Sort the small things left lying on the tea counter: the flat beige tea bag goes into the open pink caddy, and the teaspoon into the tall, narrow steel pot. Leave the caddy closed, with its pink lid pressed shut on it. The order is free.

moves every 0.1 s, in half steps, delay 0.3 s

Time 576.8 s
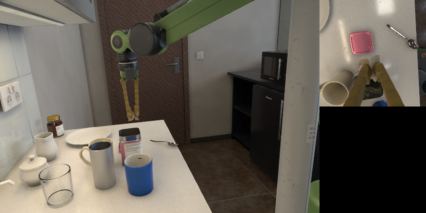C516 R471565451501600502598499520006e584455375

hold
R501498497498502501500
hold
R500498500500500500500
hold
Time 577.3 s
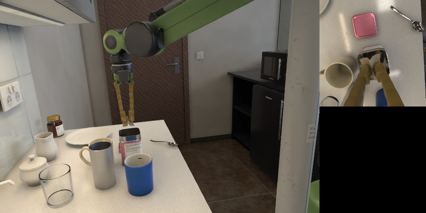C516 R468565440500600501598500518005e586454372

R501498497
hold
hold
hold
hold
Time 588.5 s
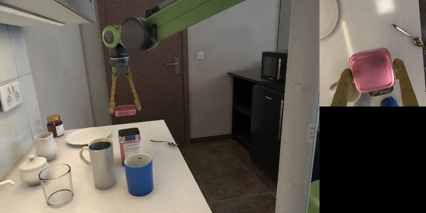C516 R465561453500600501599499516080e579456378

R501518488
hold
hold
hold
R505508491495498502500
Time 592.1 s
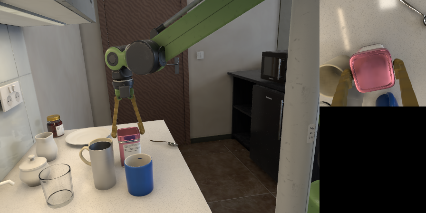C516 R468578438500600500598500521080e581455374

hold
R499528498
R499516498
R501506497
R501496497
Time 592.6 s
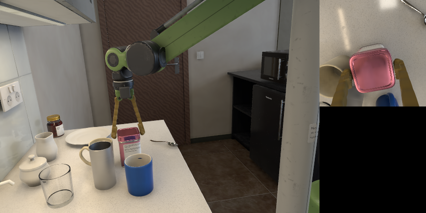C516 R468578438499600500598501521081e581455374

R501488497
R499488498
hold
hold
hold
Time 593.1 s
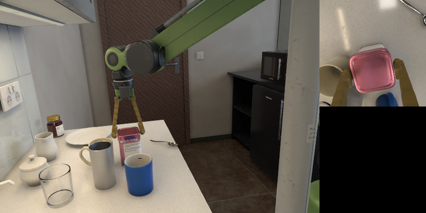C516 R468578438500600500598500521081e582455374

hold
hold
hold
hold
hold
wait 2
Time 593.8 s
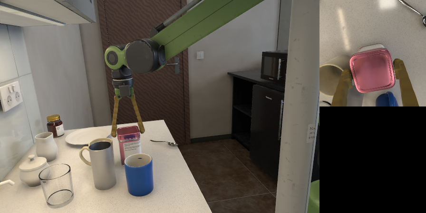C516 R468577438500600500598500521081e582455374

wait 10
R501504497
R501510497500500500515
R499508498
hold
hold
hold
hold
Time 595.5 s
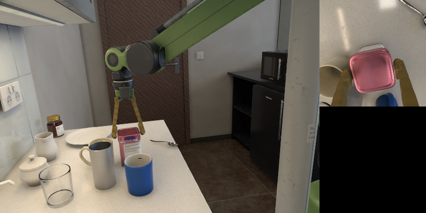C516 R468578438500600500598500521084e581455374

hold
hold
hold
hold
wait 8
R501480497
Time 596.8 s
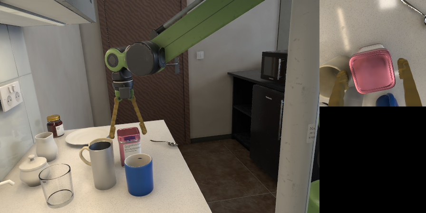C516 R468579438500600500598500521096e581455374

R504458498503500501460
R512440508509494505460
R521432519515486509460
R534444533518480512460
R545466543522478515460
R553484551524478516461
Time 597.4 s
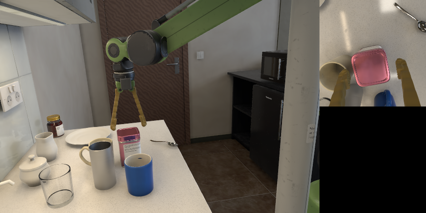C516 R469569439498600504597501524086e585454372

R558492553527476517500
R557498556526476515500
R555502555524478516500
R550508550524478516500
R545518543526478515500
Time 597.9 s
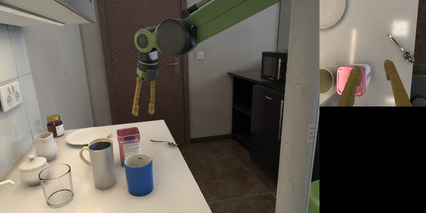C516 R483563453481596522589507545041e604452362

R535532535526478515500
R528546529526478515500
R520558522524478516500
R514566516523478514500
R509566511523478512500
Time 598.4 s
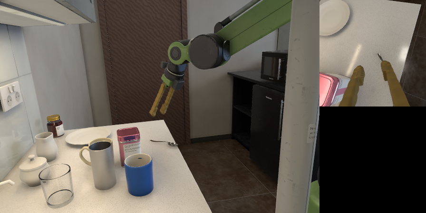C516 R495569465461585536576507564034e615452354

R508562508520480511500
R508546503515486509500
R504530500509492505500
R502514499505496502500
hold
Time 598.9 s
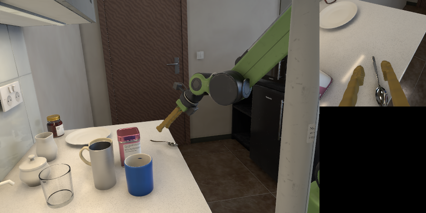C516 R498586469443570543561501579034e608452360

R499498498499500498500
hold
R498500496500500500494
R497514497500500500500
R494528501
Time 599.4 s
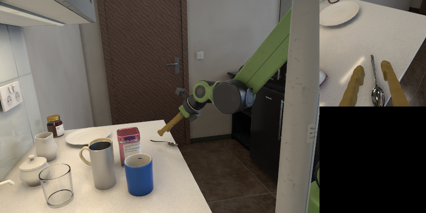C516 R498589470441568543559500581034e604452364

R492538501
R494542501497500499500
R496538500
R497528499
R500512496
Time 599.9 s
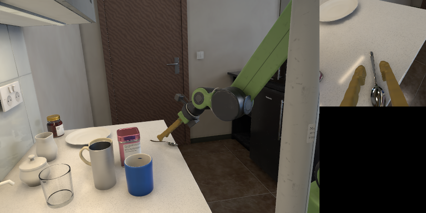C516 R497596470441568543559500581028e598453370

hold
R501502497500500500496
hold
hold
R501502497499500498500
R498502496
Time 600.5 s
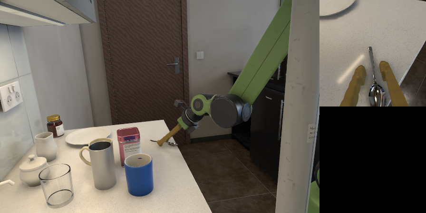C516 R497601470441568543559500581028e593454376

hold
R498502496499500498490
R498502496499500498490
R499502498500500500477
hold
